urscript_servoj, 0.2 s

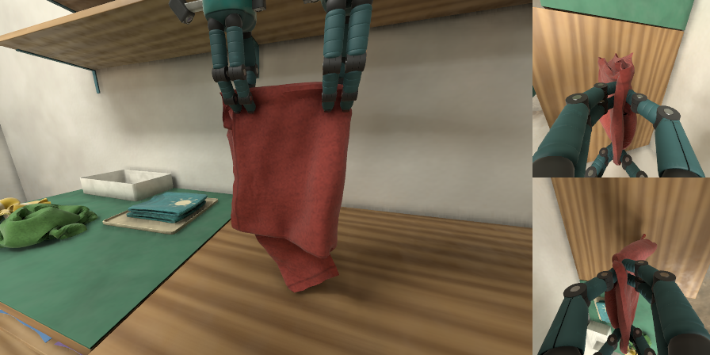R joints 118 38 -75 92 96 -90 -101, 473 14 332, 30 -1 -95, -95 -2 -30, 0, tips 0 -8 144, 12 8 147, -12 9 147. L joints 100 61 -59 108 -88 99 70, 471 149 333, 30 1 -96, 96 2 30, 3, tips 0 11 145, 12 -9 147, -12 -9 147. Torso joints 480. Base. Head 18 14. Camera 197 28 285, 92 29 -25, 30 -95 0
servoj([2.0524, 0.6585, -1.3167, 1.6041, 1.6673, -1.5782, -1.7639]) # right
rq_move(255) # right
set_thumb([0.000, -0.008, 0.144]) # right
set_index([0.012, 0.008, 0.147]) # right
set_middle([-0.012, 0.009, 0.147]) # right
servoj([1.7530, 1.0614, -1.0271, 1.8800, -1.5411, 1.7252, 1.2276]) # left
rq_move(250) # left
set_thumb([0.000, 0.011, 0.145]) # left
set_index([0.012, -0.009, 0.147]) # left
set_middle([-0.012, -0.009, 0.147]) # left
set_torso([0.480])
set_base([0.000, 0.000, 0.0000])
set_head([0.3055, 0.2475])

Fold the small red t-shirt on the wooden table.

servoj([2.0484, 0.6468, -1.3269, 1.5558, 1.6181, -1.5590, -1.7923]) # right
set_thumb([0.000, 0.016, 0.130]) # right
set_index([0.012, -0.015, 0.135]) # right
set_middle([-0.012, -0.012, 0.135]) # right
servoj([1.7485, 1.0479, -1.0358, 1.8372, -1.6010, 1.6965, 1.1898]) # left
rq_move(255) # left
set_thumb([0.000, -0.015, 0.130]) # left
set_index([0.012, 0.014, 0.135]) # left
set_middle([-0.012, 0.015, 0.135]) # left
set_base([0.000, 0.000, -0.0001])
